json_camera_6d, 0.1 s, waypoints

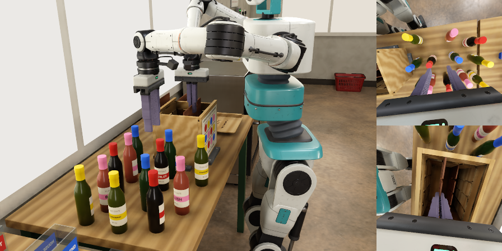R 18 -66 1407, 3 94 34, -95 -8 30, 3. L -113 -3 1095, 3 94 34, -31 33 -89, 50. Base. Camera 614, -3 -94 -34
{"right": {"position": [0.018, -0.066, 1.407], "rotation": [-0.310, 0.327, -0.893, -0.950, -0.081, 0.301], "gripper": 0.003}, "left": {"position": [-0.113, -0.003, 1.095], "rotation": [0.952, 0.078, -0.297, -0.305, 0.334, -0.892], "gripper": 0.050}, "base": [0.000, 0.000, 0.000]}

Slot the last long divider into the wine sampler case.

{"right": {"position": [0.018, -0.041, 1.416], "rotation": [-0.269, 0.333, -0.904, -0.963, -0.064, 0.263], "gripper": 0.000}, "left": {"position": [-0.112, -0.002, 1.095], "rotation": [0.952, 0.078, -0.297, -0.305, 0.334, -0.892], "gripper": 0.050}, "base": [0.000, 0.000, 0.000]}
